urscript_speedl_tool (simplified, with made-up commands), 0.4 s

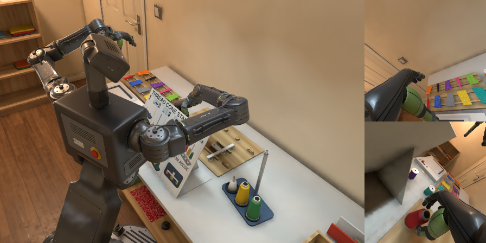R 13 913 1195, 0 100 0, -79 0 62, 52, tips 15 13 125, 24 80 125, 6 80 126, -10 40 66, -21 39 60. L -271 679 1470, 15 96 22, -55 26 -79, 96, tips 15 12 123, 21 -106 124, 4 -106 125, -13 -107 122, -28 -104 102. Base. Camera 1008, 2 61 79, 100 -2 0

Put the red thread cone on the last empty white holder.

right: speedl(in_tool([0.001, 0.001, 0.022, 0.00, 0.00, 0.00]), a=5)
right: rq_move(123)
right: set_thumb([0.000, 0.008, 0.000])
right: set_index([0.000, -0.005, 0.000])
right: set_middle([0.000, -0.006, 0.000])
right: set_ring([0.000, 0.000, 0.000])
right: set_little([0.000, 0.000, 0.000])
left: speedl(in_tool([0.000, 0.000, 0.000, 0.00, 0.00, 0.00]), a=5)
left: rq_move(0)
left: set_thumb([0.000, 0.000, 0.000])
left: set_index([0.000, 0.000, 0.000])
left: set_middle([0.000, 0.000, 0.000])
left: set_ring([0.000, 0.000, 0.000])
left: set_little([0.000, 0.000, 0.000])
set_base([0.000, 0.000, 0.000])
